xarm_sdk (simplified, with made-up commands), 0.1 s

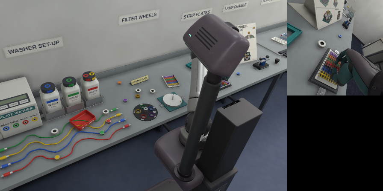R 419 -577 30, 0 0 -100, 0 -100 0, 5, tips 18 32 107, 18 60 108, 6 45 62, -10 42 56, -22 42 51. Base. Camera -413 639 1007, 63 -44 -64, -53 -85 6
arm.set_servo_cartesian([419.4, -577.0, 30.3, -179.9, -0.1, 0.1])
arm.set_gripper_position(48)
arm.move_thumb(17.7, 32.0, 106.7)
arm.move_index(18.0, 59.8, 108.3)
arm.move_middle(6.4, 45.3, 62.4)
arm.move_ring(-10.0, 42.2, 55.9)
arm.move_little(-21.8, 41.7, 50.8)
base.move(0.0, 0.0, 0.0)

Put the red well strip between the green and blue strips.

arm.set_servo_cartesian([419.1, -576.8, 29.8, -179.6, -0.6, 0.1])
arm.set_gripper_position(0)
arm.move_thumb(17.7, 37.7, 103.5)
arm.move_index(19.2, 52.7, 104.8)
arm.move_middle(6.5, 44.9, 62.8)
arm.move_ring(-10.1, 42.4, 55.7)
arm.move_little(-21.3, 41.3, 51.0)
base.move(0.0, 0.1, 0.0)
